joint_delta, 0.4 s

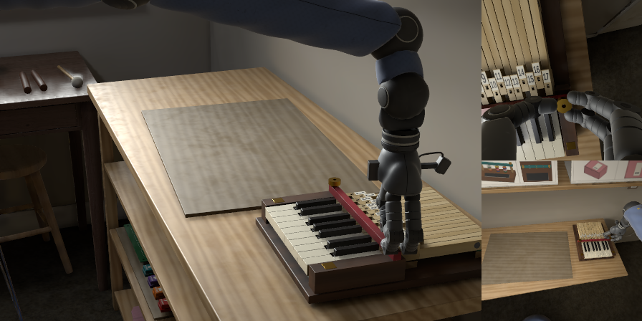R joints 108 55 -137 54 -70 26 -165, 807 -833 78, 0 0 -100, -27 -96 0, 12, tips 0 -18 157, 15 18 159, -15 15 159. Torso joints 677. Base. Camera 174 -1884 714, 30 88 -37, 94 -33 -1

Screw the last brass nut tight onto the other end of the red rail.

R459512593474451453874488t500510495i500492497m500494497 B500500500
